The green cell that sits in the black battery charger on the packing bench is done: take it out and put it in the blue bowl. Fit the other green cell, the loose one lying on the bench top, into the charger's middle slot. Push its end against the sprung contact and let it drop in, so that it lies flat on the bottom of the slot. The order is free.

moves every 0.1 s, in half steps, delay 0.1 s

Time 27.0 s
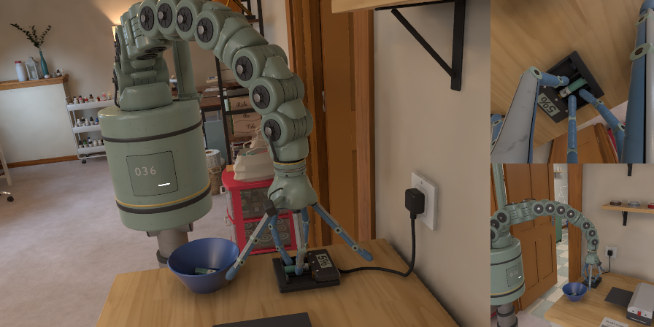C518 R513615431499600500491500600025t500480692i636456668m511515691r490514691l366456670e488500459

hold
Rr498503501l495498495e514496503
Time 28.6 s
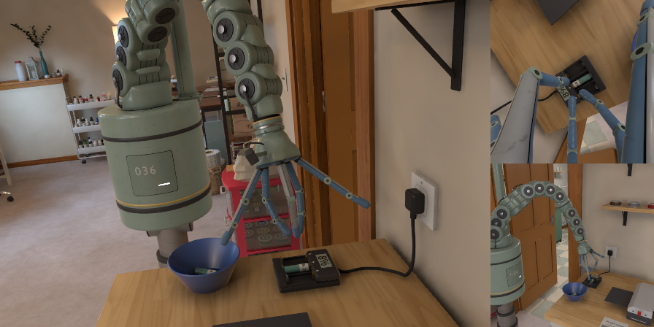C518 R513596431514595471493530595026t500481691i637456667m511516691r489516692l363456667e486476475

R495472503477498473500
R497470505475498472500
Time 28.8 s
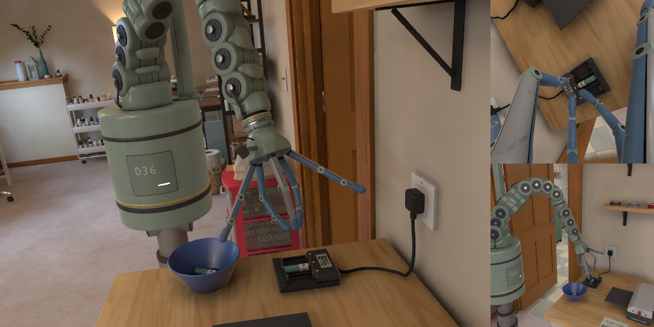C518 R513592431526588461496542591026t500481691i637456667m511516691r489516692l363456667e484474479

R497472505475498472500e485510530
R497472503475498472500e485518521
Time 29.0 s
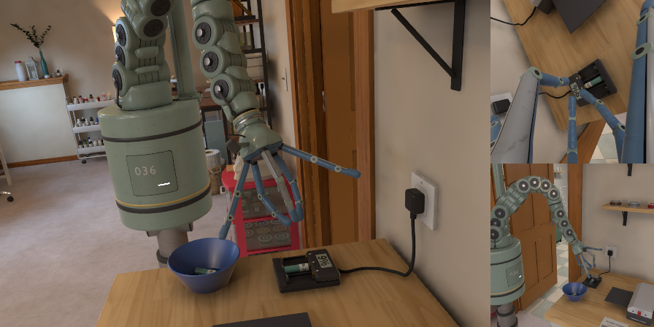C518 R513588431535581453500550586026t500481691i637456667m511516691r489516692l363456667e482474483

R496466501477498475500e488516520
R496458501480498479500e486504517
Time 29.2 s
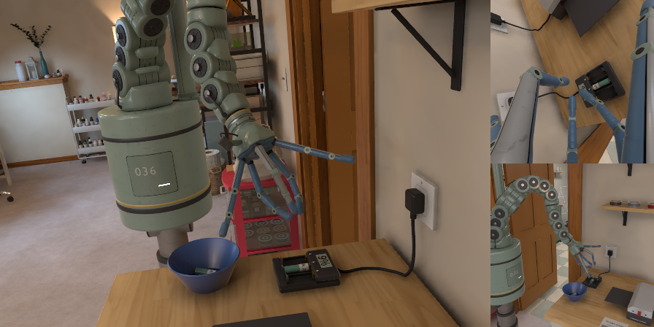C518 R513584431542573446505558582026t500481691i637456667m511516691r489516692l363456667e481475486

R500464500486500487500e490498510
R500484500493500494500e497500505
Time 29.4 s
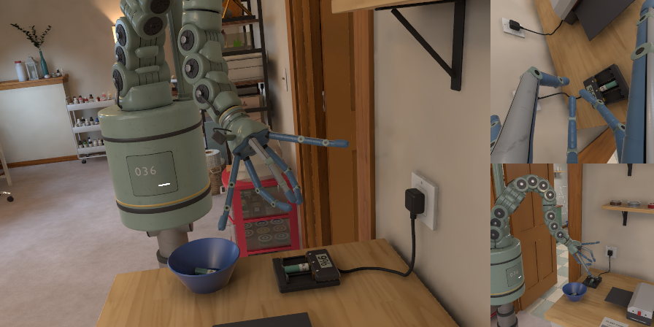C518 R513579431547566441509563577026t500481691i637456667m511516691r489516692l363456667e479476488

Re502502502
R502502500
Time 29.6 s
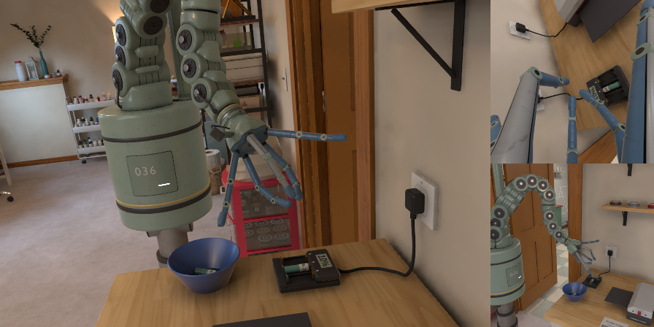C518 R513578431548564440509564576026t500481691i637456667m511516691r489516692l363456667e479475488

hold
hold
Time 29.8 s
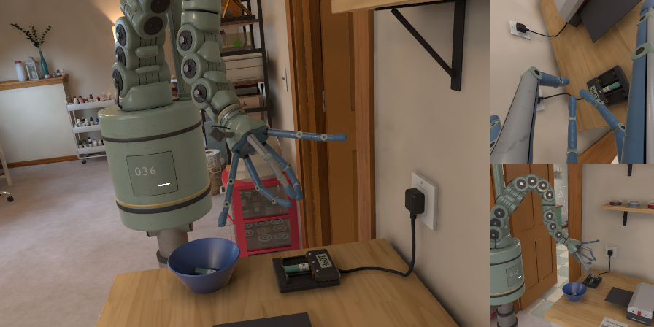C518 R513578431548564440509564576026t500481691i637456667m511516691r489516692l363456667e479476488

hold
R502502500
hold
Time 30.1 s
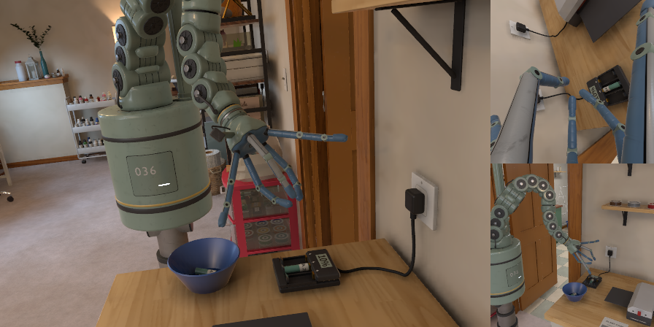C518 R513578431548564440509564576026t500481691i637456667m511516691r489516692l363456667e479476488

hold
hold
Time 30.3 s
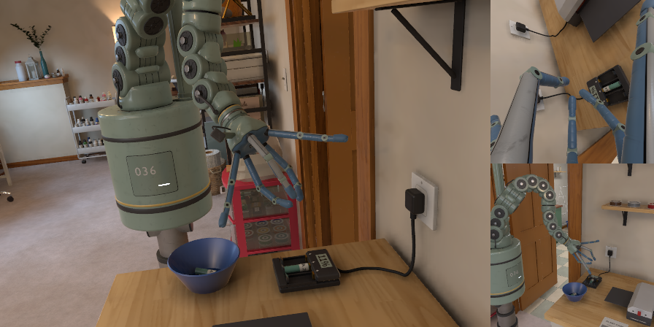C518 R513578431548564440509564576026t500481691i637456667m511516691r489516692l363456667e479476488

hold
hold
hold
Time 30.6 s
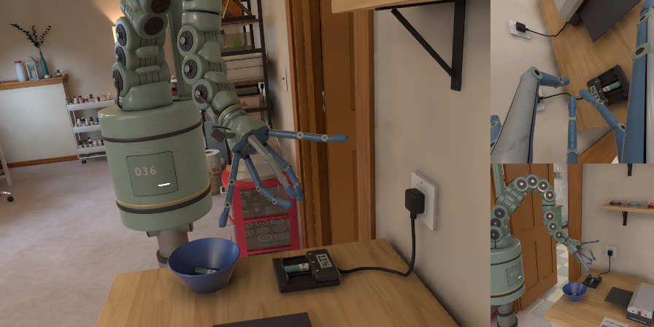C518 R513578431548564440509564576026t500481691i637456667m511516691r489516692l363456667e479476488

hold
hold
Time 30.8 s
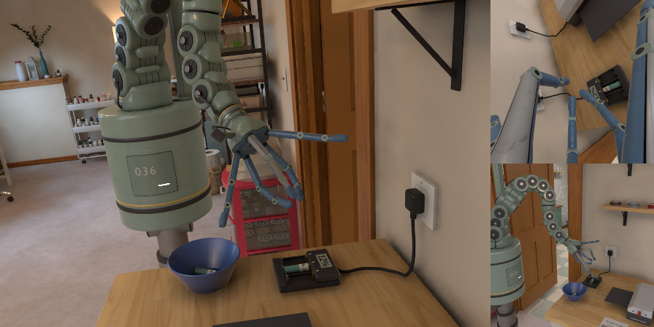C518 R513578431548564440509564576026t500481691i637456667m511516691r489516692l363456667e479476488

hold
hold
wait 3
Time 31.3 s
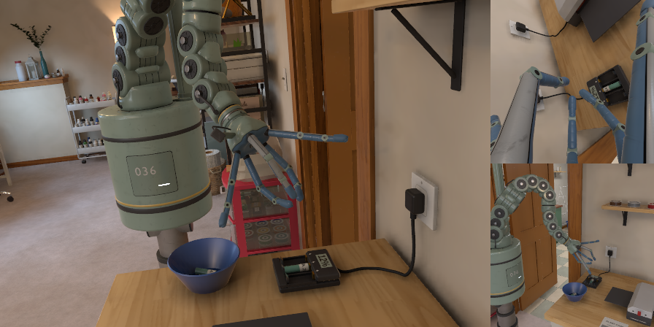C518 R513578431548564440509564576026t500481691i637456667m511516691r489516692l363456667e479476488

hold
hold
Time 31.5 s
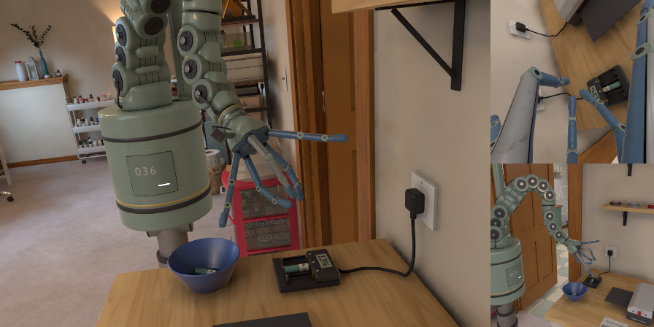C518 R513578431548564440509564576026t500481691i637456667m511516691r489516692l363456667e479476488

done
